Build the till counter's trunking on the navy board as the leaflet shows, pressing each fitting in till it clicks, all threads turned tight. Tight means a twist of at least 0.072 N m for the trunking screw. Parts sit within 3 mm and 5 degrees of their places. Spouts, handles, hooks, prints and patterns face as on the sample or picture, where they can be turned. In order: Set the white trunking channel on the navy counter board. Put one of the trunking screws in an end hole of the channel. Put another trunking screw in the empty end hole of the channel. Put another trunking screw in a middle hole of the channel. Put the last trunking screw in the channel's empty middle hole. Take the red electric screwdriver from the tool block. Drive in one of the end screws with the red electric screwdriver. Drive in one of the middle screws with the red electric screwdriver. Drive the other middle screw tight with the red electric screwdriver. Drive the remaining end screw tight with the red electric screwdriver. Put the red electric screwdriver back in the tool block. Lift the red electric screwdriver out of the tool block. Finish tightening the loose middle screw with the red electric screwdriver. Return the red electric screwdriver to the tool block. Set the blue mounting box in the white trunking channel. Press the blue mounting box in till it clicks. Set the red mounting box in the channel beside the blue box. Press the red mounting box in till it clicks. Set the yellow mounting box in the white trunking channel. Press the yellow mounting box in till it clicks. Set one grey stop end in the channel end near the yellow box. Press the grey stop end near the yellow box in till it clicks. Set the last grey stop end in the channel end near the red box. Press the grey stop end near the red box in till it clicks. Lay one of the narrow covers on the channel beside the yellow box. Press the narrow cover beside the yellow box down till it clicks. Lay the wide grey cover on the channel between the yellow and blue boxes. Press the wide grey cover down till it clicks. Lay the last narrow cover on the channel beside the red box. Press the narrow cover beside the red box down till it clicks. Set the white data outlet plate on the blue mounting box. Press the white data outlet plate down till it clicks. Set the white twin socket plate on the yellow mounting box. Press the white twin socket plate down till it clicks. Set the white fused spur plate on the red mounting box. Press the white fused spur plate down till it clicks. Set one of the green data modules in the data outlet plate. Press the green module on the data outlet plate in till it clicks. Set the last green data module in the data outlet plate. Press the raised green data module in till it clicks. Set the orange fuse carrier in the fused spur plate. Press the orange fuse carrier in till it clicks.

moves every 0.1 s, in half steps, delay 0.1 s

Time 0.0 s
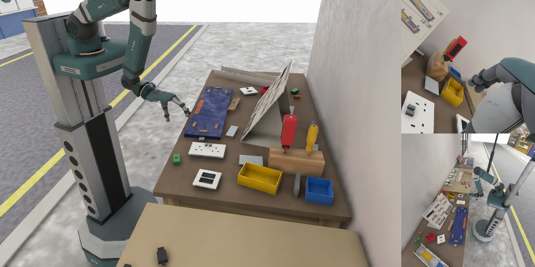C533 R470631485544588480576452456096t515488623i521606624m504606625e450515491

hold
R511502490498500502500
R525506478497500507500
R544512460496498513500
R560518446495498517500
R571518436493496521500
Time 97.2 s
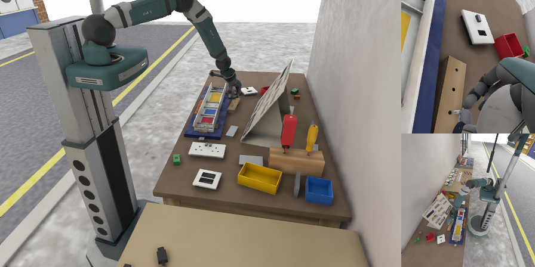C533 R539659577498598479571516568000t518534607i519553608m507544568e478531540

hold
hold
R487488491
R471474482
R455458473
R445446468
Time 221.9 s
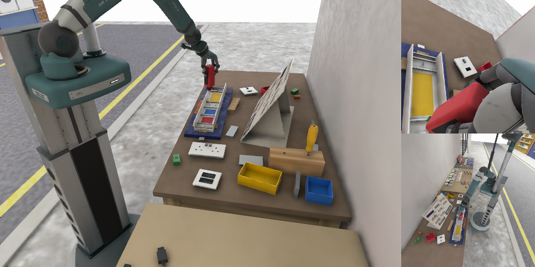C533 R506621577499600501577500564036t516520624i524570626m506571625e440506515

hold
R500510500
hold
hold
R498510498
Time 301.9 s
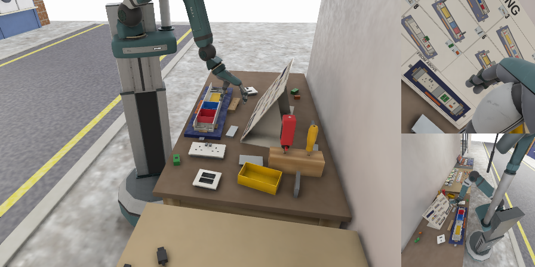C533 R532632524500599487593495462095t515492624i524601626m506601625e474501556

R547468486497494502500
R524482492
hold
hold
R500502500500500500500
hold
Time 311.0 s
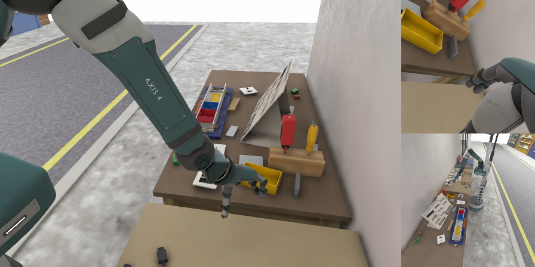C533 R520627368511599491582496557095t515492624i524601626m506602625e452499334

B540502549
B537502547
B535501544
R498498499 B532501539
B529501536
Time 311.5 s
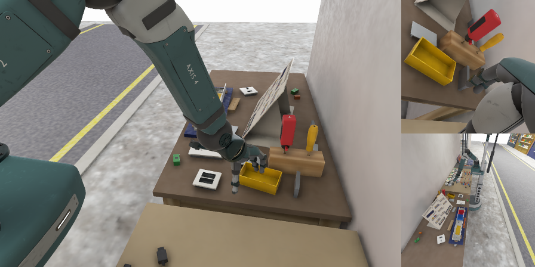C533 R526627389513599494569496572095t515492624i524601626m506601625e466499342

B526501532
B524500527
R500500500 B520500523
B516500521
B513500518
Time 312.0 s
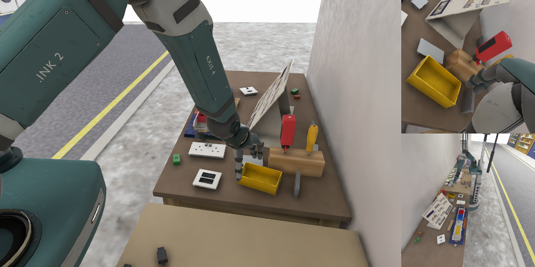C533 R529627402513599495559496581095t515492624i524601626m506602625e476499349

R498498499 B510500514
B507500510
B503500507
hold
hold
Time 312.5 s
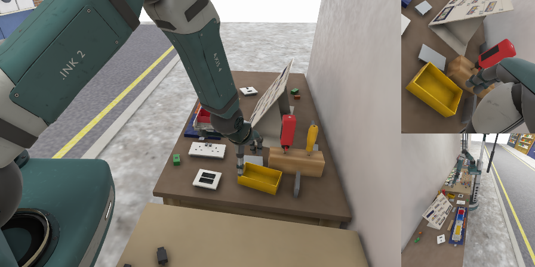C533 R530627406513599496556496583095t515492624i524601626m506602625e478499350

hold
hold
hold
R502502501
R508512512498498499500
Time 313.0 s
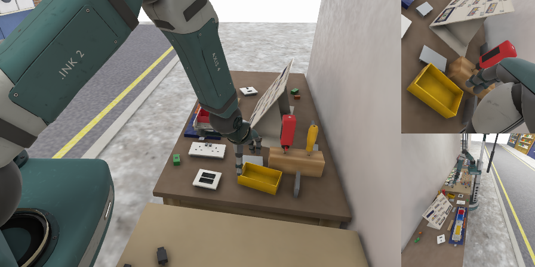C533 R529627407514599496556496583095t515492624i524601626m506602625e478500351

R517524527498496499500
R529538544497494497500
R537550556495492496500
R540556561495490496500
R543556561495490496500
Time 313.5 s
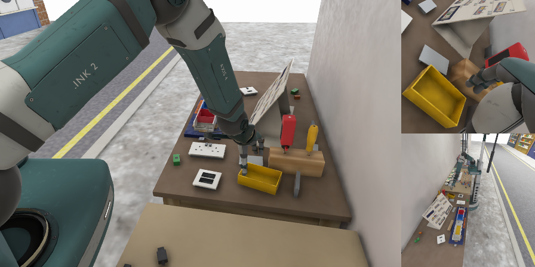C533 R535635415515599494552497585095t515492624i524601626m506601625e481510356

R538552557495492496500
R532544549497492497500
R525534539498494496500
R518524528500496497500
R510514516
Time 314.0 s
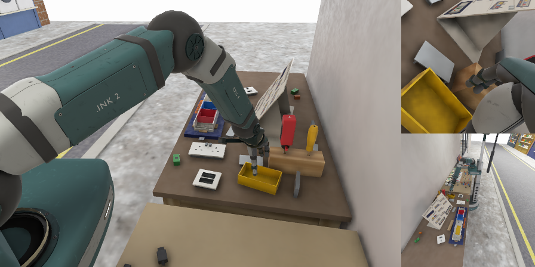C533 R544647429518598491545500589095t515492624i524601626m506602625e486530362

hold
hold
hold
R500516500
R500534500
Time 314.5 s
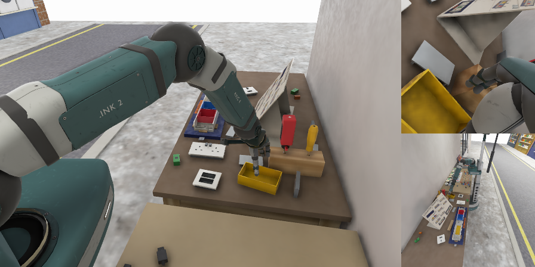C533 R546649431519598491545500589095t515492624i524601626m506602625e486534363

R500546500500502503500
R502546501
R500538500
R500526500
R498514499
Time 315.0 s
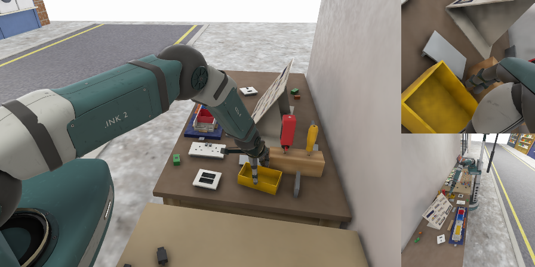C533 R546660431517598491546500589095t515492624i524601626m506602625e487543364

hold
hold
hold
Rt500505500i500496500m500494500
hold
Rt500504500i500497500m500494501
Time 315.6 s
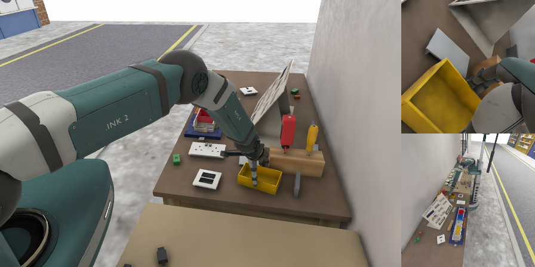C533 R546662431517598491546500589089t515495625i524598626m506598625e487544364

Rt500504500i500497500m500494501
Rt500504500i500497500m500495500
Rt500499500i500497500m500501500
Ri500497500
Rt499503501i500501500m500499500
Rt500510501i500499500m500496500
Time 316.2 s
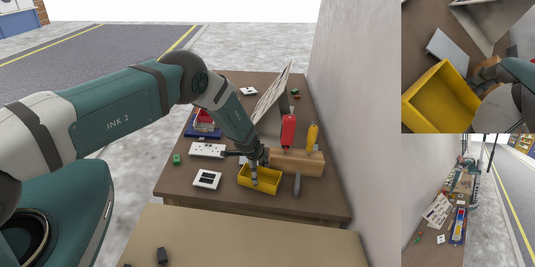C533 R546662431517598491546500589083t515496624i524594626m506595626e487544364

Rt500514501i500497501m500493500
Rt501513501i500495501
Rm500493500
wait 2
R500484500
R500466500
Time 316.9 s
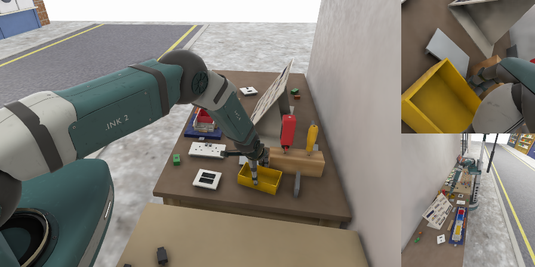C533 R546662431518598491546500589080t516500625i524595626m506594626e487544364

R500452500
R500452497
R501468498
hold
R500498500
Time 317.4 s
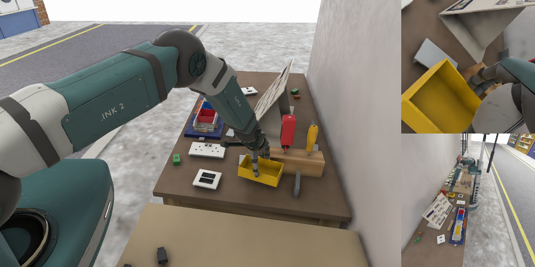C533 R546652431518598491546500589080t516500625i524595626m506594626e486535363

hold
R499494502
R493480505
R487464513500498500500
R478444521500494500500
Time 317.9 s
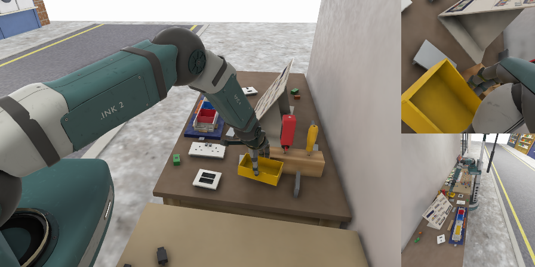C533 R545650432517598491546500589080t516500625i524595626m506594626e486534364

R471428526500494500500
R470422527500494500500
R473428527500494500500
R477440522
R483454517499498502500
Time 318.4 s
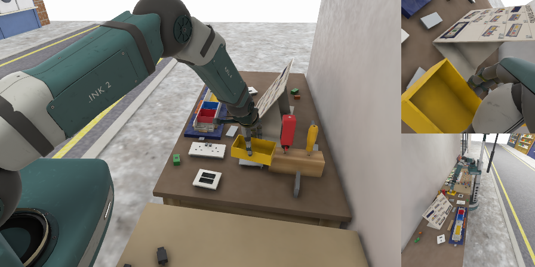C533 R538633438518598492541500591080t516500625i524595626m506594626e480521364

R490474510499498502500
R495490503
hold
hold
B500500499
B498500496
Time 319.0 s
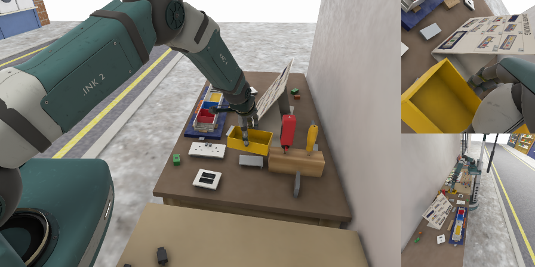C533 R536626441517598492539500592080t516500625i524595626m506594626e478517363

B494500491
B489500485
B485500479
B481500473
R501498498 B477501467
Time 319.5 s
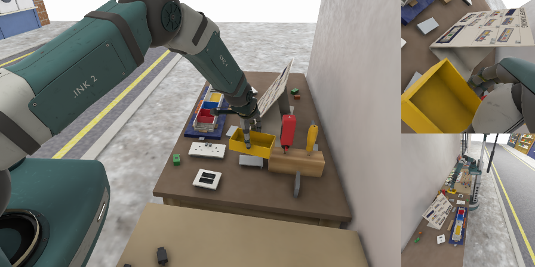C533 R538626435517598491544501590080t516500625i524595626m506594626e475517360

B473501460
B469501456
R498498499 B465501451
B462502445
B459502440
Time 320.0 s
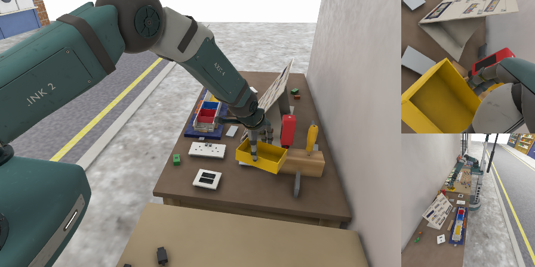C533 R542626417516598489556501583080t516500625i524595626m506594626e470517353

B456503436
R498498499 B454503433
B450503428
B448504426
R500500500t499511500i499494500 B447504422
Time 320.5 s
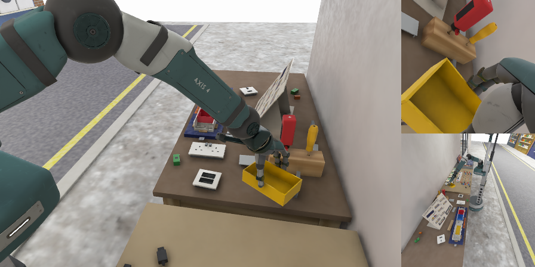C533 R542626387512598485575501566080t516500625i524595626m506594626e457517342

B445504420
B443505420
B442505417
B441505416
R500498498 B441505416
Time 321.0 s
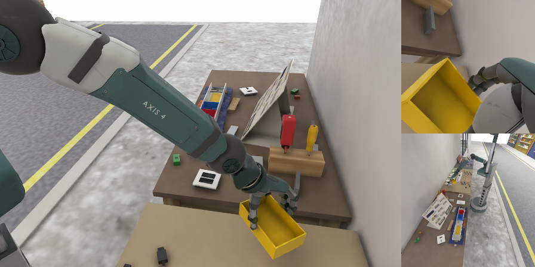C533 R533626350507598482592501540080t515499624i524594626m506594626e437517333

B441505416
B441505416
B441505416
B442505417
B444505420
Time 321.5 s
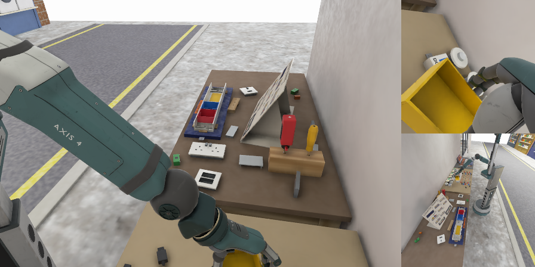C533 R508626314501598481600500506080t515499624i524594626m506594626e411517332

B445505421
B447505424
B448505427
B451504432
R501500502 B454504436
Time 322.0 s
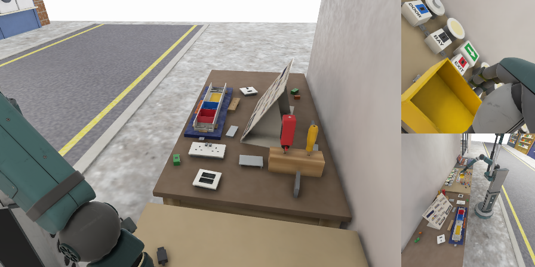C533 R478626292495598481597500476080t515499624i524594626m506594626e391517338

B457504440
B459503445
Rt501511501i500495501 B463503452
B467502456
B470502462
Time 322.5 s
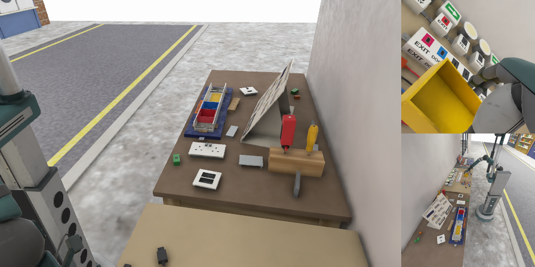C533 R455626282491598483590500457080t515499624i524594626m506594626e380517344

R500498500 B474502468
B478501474
B482501480
B486501484
R503500499 B491501488
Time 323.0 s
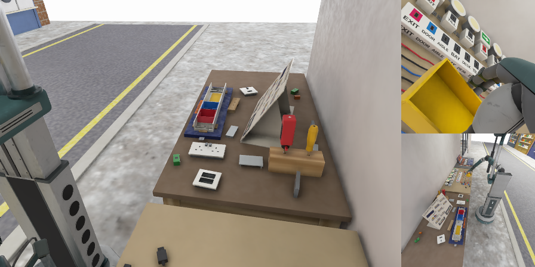C533 R439626279489598484583500445080t516499624i524594626m506594626e373517350

R500500500 B495501494
R500500500
hold
hold
hold
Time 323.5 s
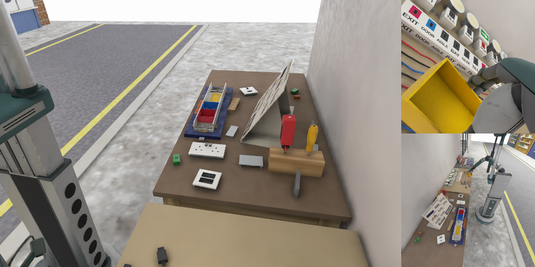C533 R437626280489598484582500443080t516499624i524594626m506594626e373517352

hold
hold
hold
hold
hold
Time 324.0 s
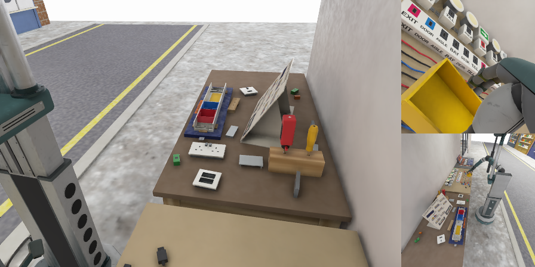C533 R437626279489598485582500443080t516499624i524594626m506594626e372517352

B500500500
B498500500
B495500501
B490500503
B485500505
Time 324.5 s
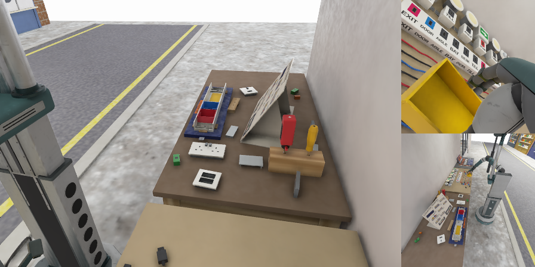C533 R436627280489598485582501443080t516499624i524594626m506594626e372517352

B480500508
B476500510
B472499512
B468499514
B463499514
